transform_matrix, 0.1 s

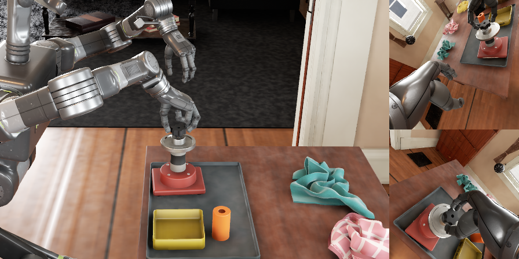R 498 -47 195, 0 0 -100, 95 33 0, 43, tips 16 18 124, 24 76 125, 6 76 125, -9 40 59, -22 39 54. L 478 233 240, 0 0 -100, -76 64 0, 56, tips 15 -11 124, 24 -82 126, 7 -82 125, -10 -40 66, -21 -39 59. Base. Camera 591 -1506 945, -3 89 -46, 100 4 2
right matrix: -0.326 0.945 -0.004 0.498 0.945 0.326 0.004 -0.047 0.005 -0.003 -1.000 0.195; gripper: 0.043; thumb: 0.016 0.018 0.124; index: 0.024 0.076 0.125; middle: 0.006 0.076 0.125; ring: -0.009 0.040 0.059; little: -0.022 0.039 0.054
left matrix: -0.644 -0.765 -0.002 0.478 -0.765 0.644 0.003 0.233 -0.001 0.003 -1.000 0.240; gripper: 0.056; thumb: 0.015 -0.011 0.124; index: 0.024 -0.082 0.126; middle: 0.007 -0.082 0.125; ring: -0.010 -0.040 0.066; little: -0.021 -0.039 0.059
base: 0.000 0.000 0.000

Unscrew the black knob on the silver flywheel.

right matrix: 0.190 0.982 -0.003 0.499 0.982 -0.190 0.005 -0.046 0.004 -0.003 -1.000 0.194; gripper: 0.048; thumb: 0.015 0.015 0.124; index: 0.024 0.079 0.125; middle: 0.006 0.078 0.125; ring: -0.009 0.039 0.062; little: -0.021 0.038 0.057
left matrix: -0.644 -0.765 -0.002 0.479 -0.765 0.644 0.002 0.233 0.000 0.003 -1.000 0.240; thumb: 0.015 -0.012 0.124; index: 0.024 -0.083 0.126; ring: -0.010 -0.041 0.066
